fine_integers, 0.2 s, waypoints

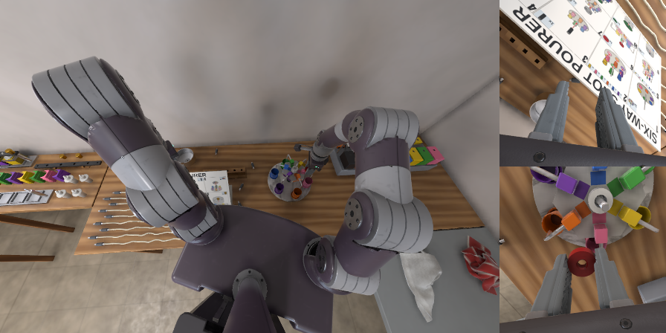R 444 -141 229, 0 -1 -100, 100 10 0, 28. L 229 416 329, 0 0 -100, -81 58 0, 32. Base. Camera 5 20 923, 47 14 -87, 29 -96 0
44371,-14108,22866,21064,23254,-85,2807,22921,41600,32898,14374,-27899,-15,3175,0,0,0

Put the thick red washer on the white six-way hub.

46338,-10490,25230,21086,23291,-2,12,22922,41598,32893,14378,-27904,-8,3175,4,-3,1
